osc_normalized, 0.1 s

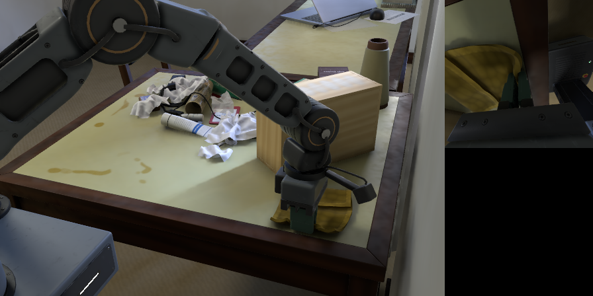R 438 374 745, 0 -2 -100, -5 -100 2, 4. Camera 578 -276 1256, -35 80 -48, 92 38 -4

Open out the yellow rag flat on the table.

[-0.001, 0.004, 0.000, -0.002, -0.004, 0.001, 0.90]
